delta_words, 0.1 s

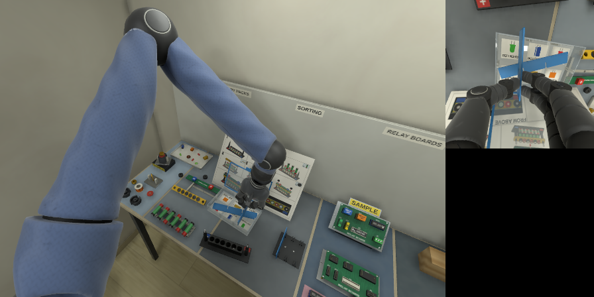R 117 749 515, -9 98 18, -85 -16 50, 0, tips 0 -10 176, 15 9 178, -15 10 178. Base. Camera 845, 1 65 76, 100 -1 0

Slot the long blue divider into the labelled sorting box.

R right 11 up 4 near 7t500517491i500486494m500487493 B500500500
